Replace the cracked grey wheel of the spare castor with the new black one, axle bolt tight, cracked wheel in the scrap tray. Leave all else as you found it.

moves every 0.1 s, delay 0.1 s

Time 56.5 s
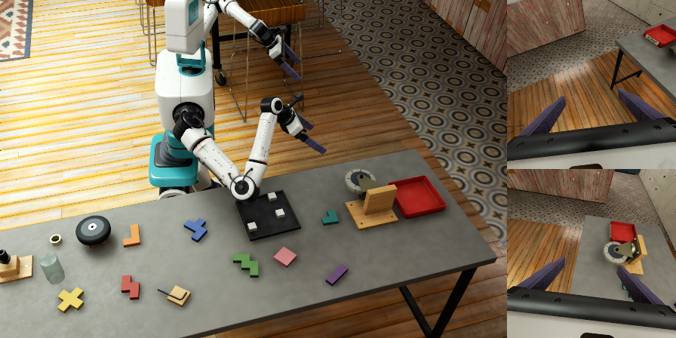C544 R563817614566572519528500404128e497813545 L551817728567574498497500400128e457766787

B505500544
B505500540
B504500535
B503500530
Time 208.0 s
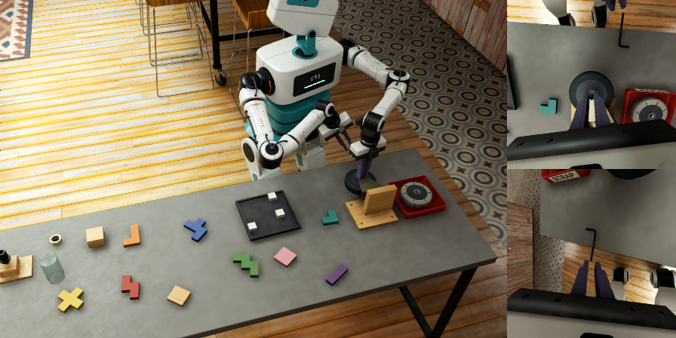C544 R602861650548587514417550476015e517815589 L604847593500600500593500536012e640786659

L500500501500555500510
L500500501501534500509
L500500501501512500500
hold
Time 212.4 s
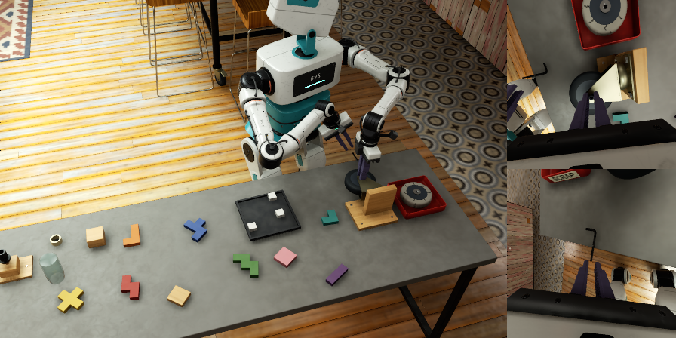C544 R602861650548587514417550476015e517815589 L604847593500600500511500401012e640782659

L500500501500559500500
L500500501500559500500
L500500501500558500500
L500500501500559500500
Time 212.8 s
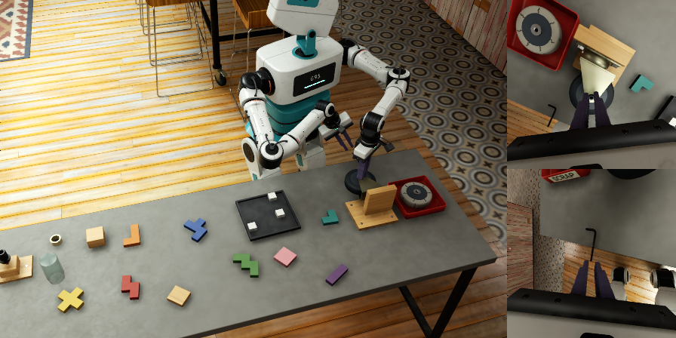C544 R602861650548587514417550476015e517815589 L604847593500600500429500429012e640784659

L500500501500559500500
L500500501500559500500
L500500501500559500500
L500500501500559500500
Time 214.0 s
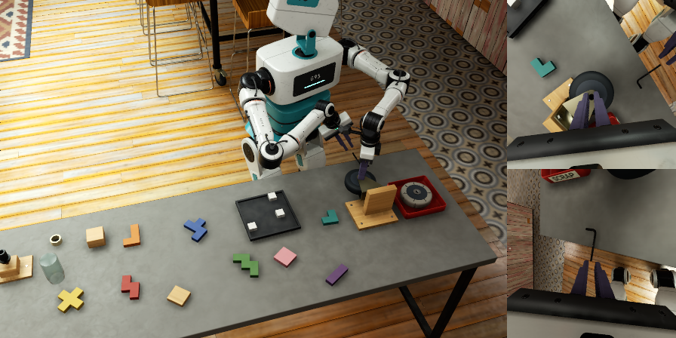C544 R602861650548587514417550476015e517815589 L604848593499600500544501590012e640786659

L501500501500558499500
L501500500500559500500
L501500500500559500500
L501500500500559499500
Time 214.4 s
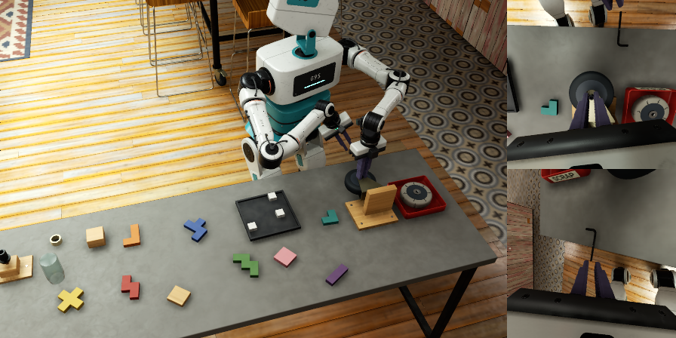C544 R602861650548587514417550476015e517815589 L604848593499600500598501522012e640787659

L500500500500555499510
L500500500500534500509
L500500500500512500500
hold
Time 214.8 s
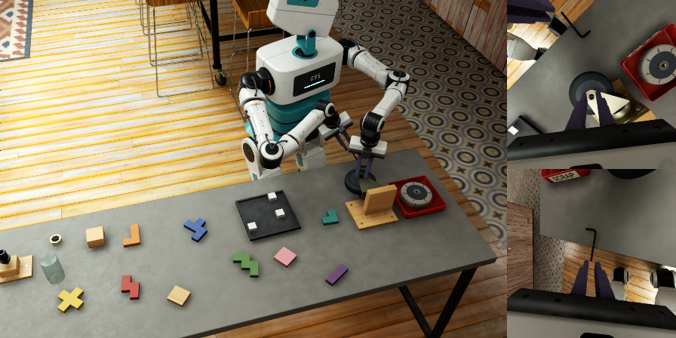C544 R602861651548587514417550476015e517815589 L604848593500600500596500470022e640787659

L500500500
hold
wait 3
R504505497 L500492501
R508511494 L501482502
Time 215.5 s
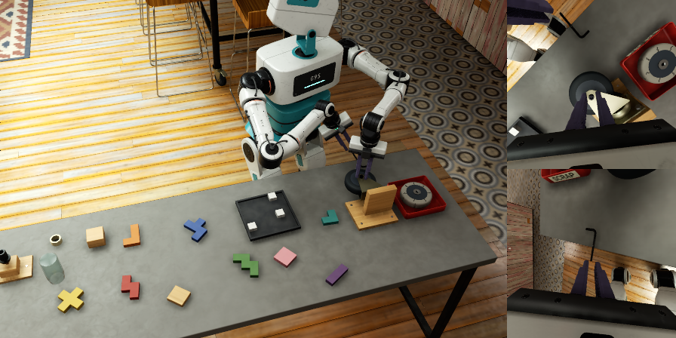C544 R602861650548586514417550476015e517816589 L604847593500600500595500470021e640786659

R512516493 L503470504
R514519493 L504461507
R512518496 L505458510
R509514499 L505460510
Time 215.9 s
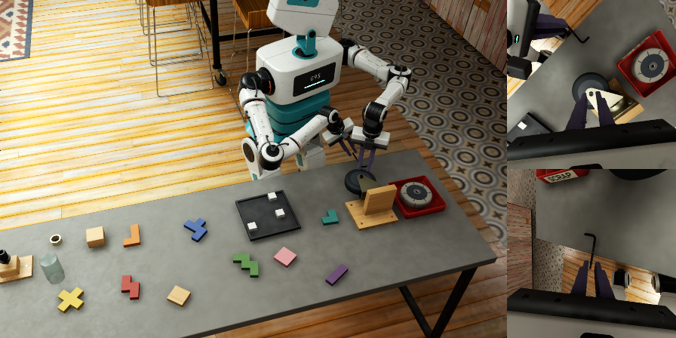C544 R607868647548587514417550476015e517818590 L605835595500600500595500470021e641780660

R507511501500501500500 L503476506
R505510501 L501492502
R503507501
R502504501
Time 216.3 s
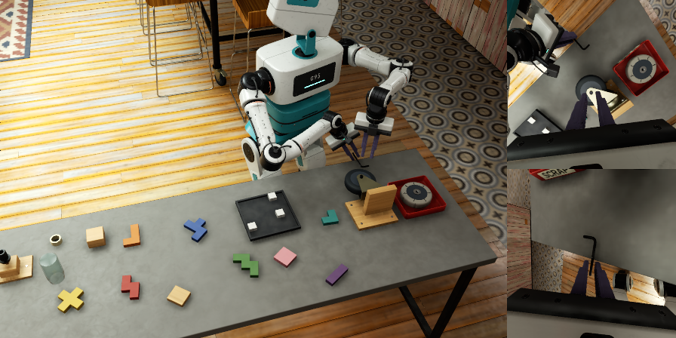C544 R610873647548587514416550477015e519821592 L607824598500600500595500470021e642775662

R501502500
hold
hold
R500500500500500500485
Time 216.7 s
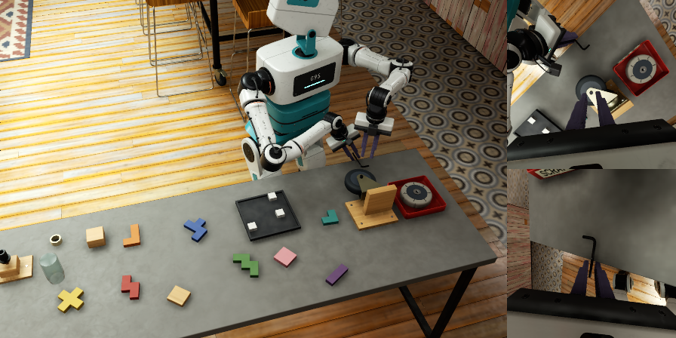C544 R611874648548587514416550477015e519822592 L607824598500600500595500470021e641775662

hold
hold
hold
hold
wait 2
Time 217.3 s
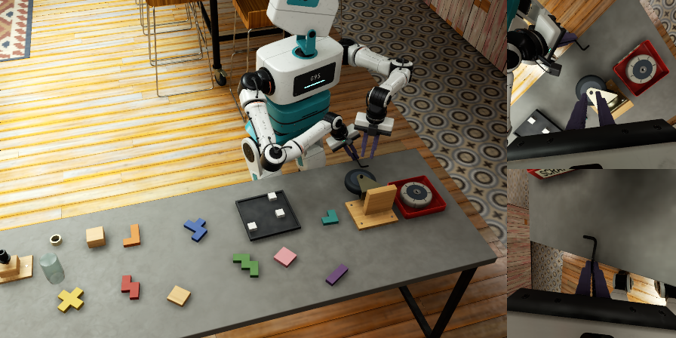C544 R611874648548587514416550477005e519822592 L607824598500600500595500470021e641775662

hold
R500496500
R500489500
R501476500e506485496
R500465499e507478494
R498458495499498499500e503475493
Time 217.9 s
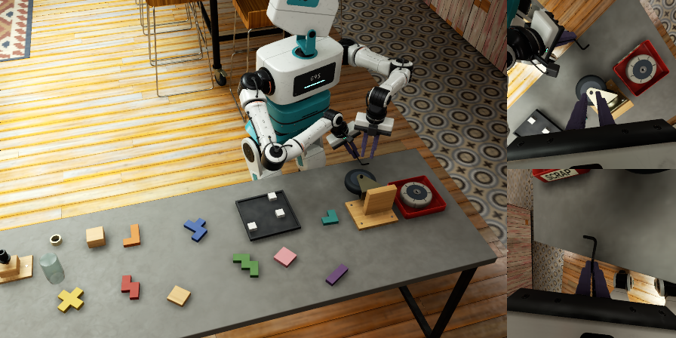C544 R611867648548587514416550477005e521816591 L607824598500600500595500470021e641775662

R497458491497495498500
R495468487491486495500
R494481486485477492500
R493488483482474490500
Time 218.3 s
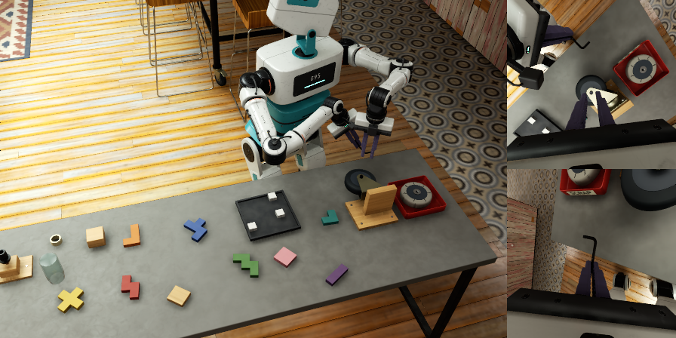C544 R609852644550586513422551465005e519809588 L607824598500600500595500470021e641775662

R492491481481474490500
R491492480480474490500
R491492479479475490500
R491492479479476491500e467489495
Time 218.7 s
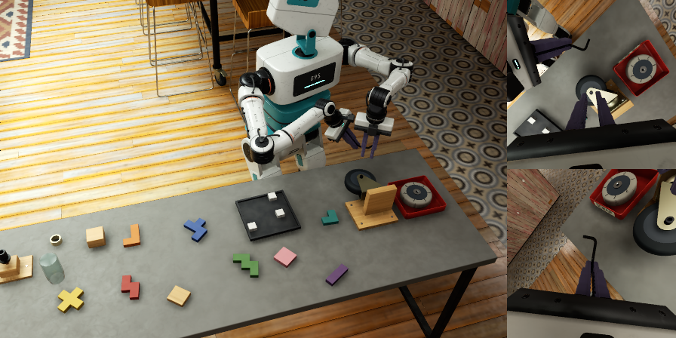C544 R606848636558581510452544425005e507804584 L607824598500600500595500470021e641775662

R491493479479476491500e466487497
R491492478478476491500e468489500
R491492477477476492500
R492492476476477492500
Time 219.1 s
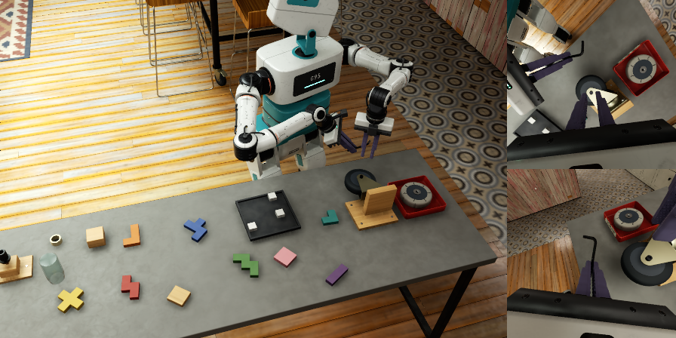C544 R601844625567574507494515401005e489798584 L607825598500600500595500470021e641775662

R494492475476478492500
R494492474475478492500
R494492472474479492500
R495492472474480492500e474493507
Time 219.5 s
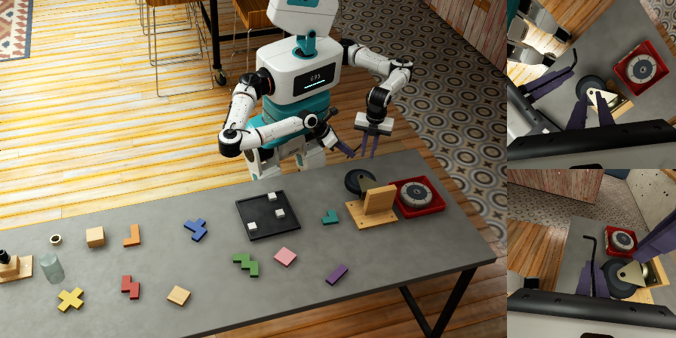C544 R598840616573568504523482404005e479797585 L607824598500600500595500470021e641775662

R496492471474480493500e478492507
R496491470473480494500e481494507
R496492470472481493500e480494507
R496492470472482493500e483496507
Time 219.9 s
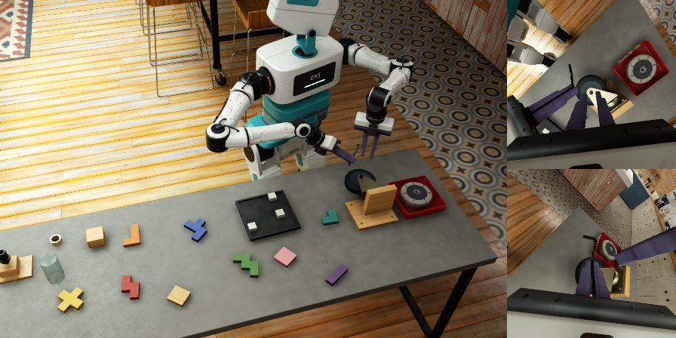C544 R596836601580561501547440435005e467793589 L607824598500600500595500470021e642775662

R496491470471483494500e485497506
R498492472471483494500
R501494473472484495500
R508497475479489496500
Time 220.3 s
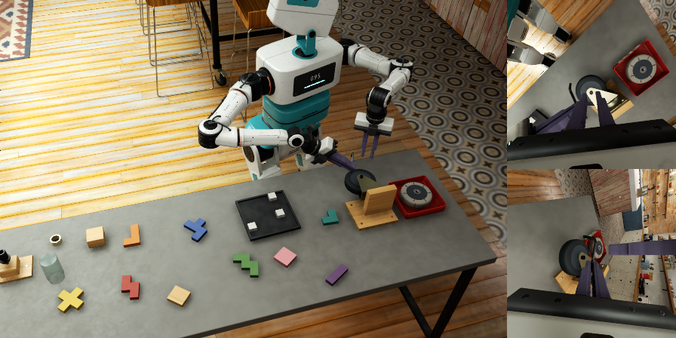C544 R595833590585553498551418474005e463792591 L607824598500600500595500470021e641775662

R516500476488494498500
R523502480494497499500
R525504484
R518508489
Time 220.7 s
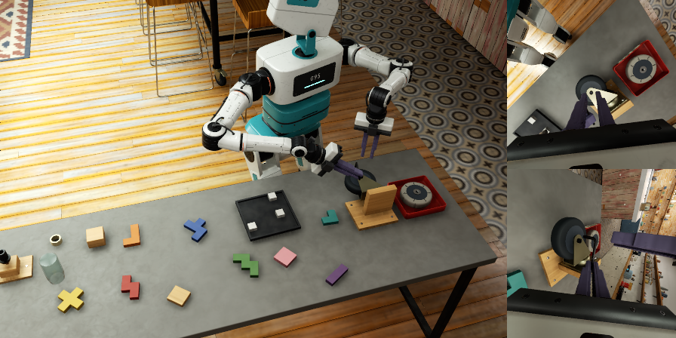C544 R601833579587550498550413499005e468793589 L607824598500600500595500470021e641775662

R508509495
R502507498 L500500500
R500505499
hold
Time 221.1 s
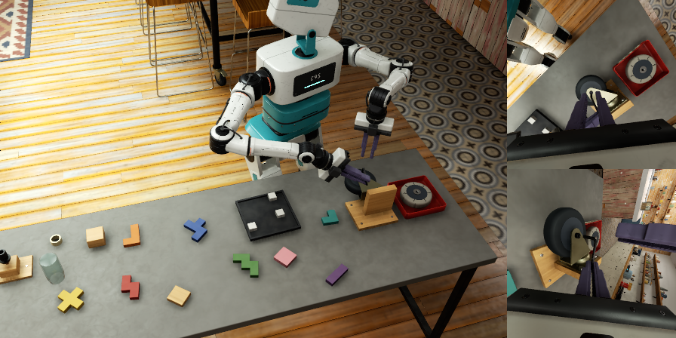C544 R606836576587550497550413499005e473795587 L607824598500600500595500470021e641775662

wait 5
R500500500
hold
hold
R500502500
R500504500
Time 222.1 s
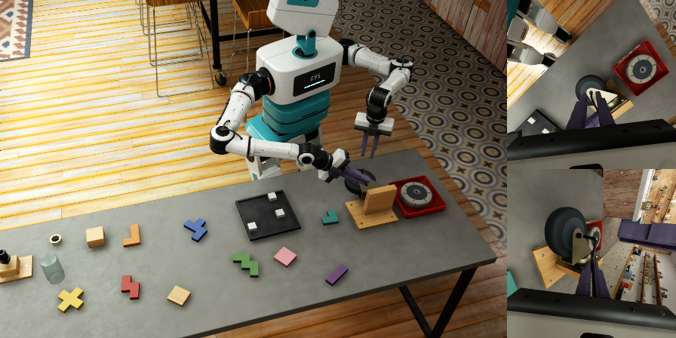C544 R606837576587550497550413499005e473795587 L607824598500600500595500470021e641775662

R500505500
R500504500
R500502500
hold
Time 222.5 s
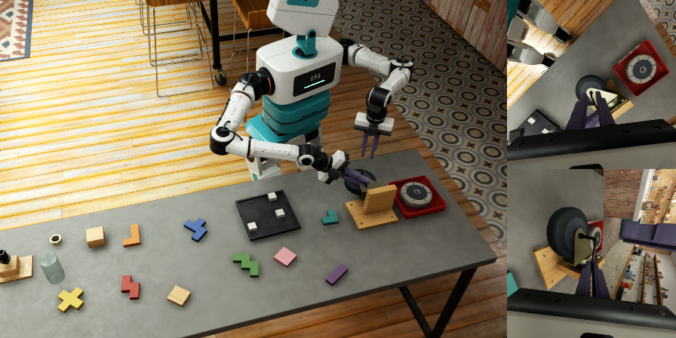C544 R606839576587550497550413499005e473796587 L607824598500600500595500470021e641775662

hold
hold
R500501500
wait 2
R500501500
hold
R500501499
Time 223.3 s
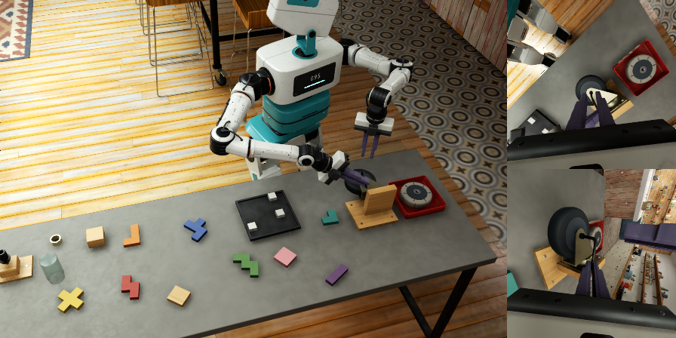C544 R606839576587550497550413499005e473796587 L607824598500600500595500470021e641775662

R501501499
R501501500
hold
R500502501
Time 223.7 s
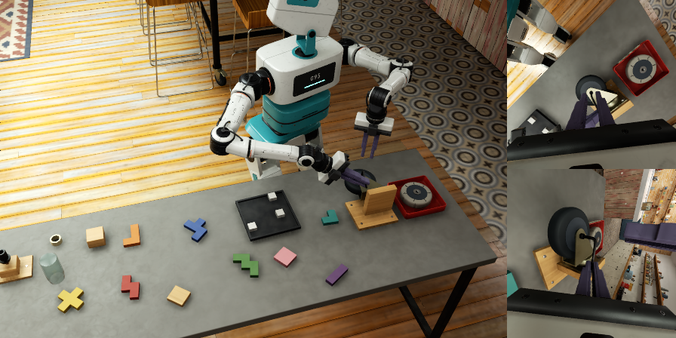C544 R606839576587550498550413499005e474796587 L607824598500600500595500470021e641775662

R499502501
R498502500500501500500
R498502499
R498502498500501500500
